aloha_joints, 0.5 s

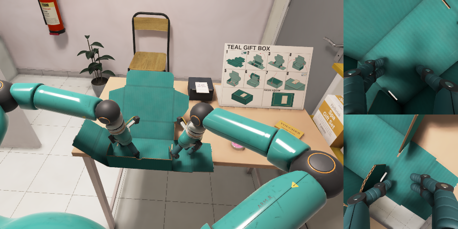R joints 132 82 -95 115 103 -66 103, 514 -188 38, 15 20 -97, 72 -69 -3, 36, tips 0 -26 144, 12 27 145, -12 28 145. L joints 130 52 -86 111 -92 73 -38, 502 14 22, 23 -12 -97, -60 -80 -4, 64, tips 0 41 146, 12 -40 147, -12 -41 147. Torso joints 311. Base. Camera 6 -220 667, 74 12 -66, 19 -98 4
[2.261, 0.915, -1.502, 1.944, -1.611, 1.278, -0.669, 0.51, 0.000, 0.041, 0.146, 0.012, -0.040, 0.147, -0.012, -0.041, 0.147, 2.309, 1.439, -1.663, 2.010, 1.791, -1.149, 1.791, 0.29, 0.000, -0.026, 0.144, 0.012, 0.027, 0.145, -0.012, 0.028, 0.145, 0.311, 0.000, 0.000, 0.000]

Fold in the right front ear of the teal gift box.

[2.239, 0.899, -1.524, 1.938, -1.639, 1.263, -0.654, 0.53, 0.000, 0.046, 0.146, 0.012, -0.039, 0.147, -0.012, -0.037, 0.148, 2.257, 1.348, -1.600, 1.926, 2.025, -1.186, 1.645, 0.30, 0.000, -0.029, 0.146, 0.012, 0.025, 0.146, -0.012, 0.025, 0.147, 0.311, 0.000, 0.000, 0.000]
